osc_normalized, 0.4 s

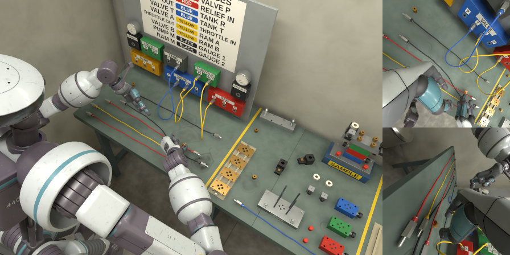R 574 -181 857, 77 -9 -64, 12 99 0, 20, tips 22 30 153, 23 86 155, 9 54 93. L 575 14 967, -16 -90 -40, -39 -32 87, 17, tips 21 -32 153, 23 -86 156, 8 -54 93. Base. Camera -68 -651 2067, 50 32 -80, 56 -83 2

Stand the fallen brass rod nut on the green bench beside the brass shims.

[0.007, 0.002, -0.086, -0.018, 0.003, 0.012, 0.67, 0.000, 0.000, 0.000, 0.000, 0.000, 0.000, 0.000, 0.000, 0.000, 0.000, 0.000, 0.000, 0.000, 0.000, 0.000, 0.72, 0.000, 0.000, 0.000, 0.000, 0.000, 0.000, 0.000, 0.000, 0.000, 0.000, 0.000, 0.000]
